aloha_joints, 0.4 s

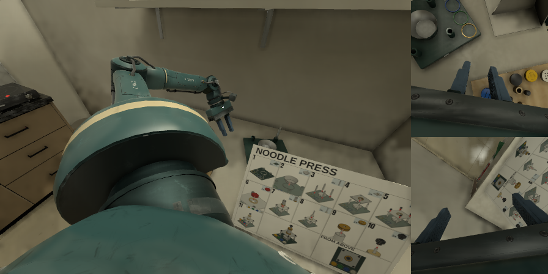R joints 132 27 -115 104 -55 79 -115, 407 -91 361, 0 0 -100, 0 100 0, 110. L joints 59 97 -79 86 -49 68 -97, 357 505 171, 21 -52 -83, -95 -31 -5, 32. Torso joints 474. Base. Head 66 42. Camera 63 77 589, 30 69 -66, 92 -40 0
[1.036, 1.686, -1.377, 1.504, -0.858, 1.190, -1.688, 0.30, 2.302, 0.471, -2.009, 1.813, -0.955, 1.386, -2.003, 1.00, 0.474, 0.000, 0.000, 0.000, 1.159, 0.726]

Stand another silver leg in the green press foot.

[1.110, 1.814, -1.508, 1.573, -0.946, 1.431, -2.118, 0.30, 2.301, 0.471, -2.010, 1.814, -0.956, 1.385, -2.003, 1.00, 0.475, 0.000, 0.000, 0.000, 1.159, 0.726]
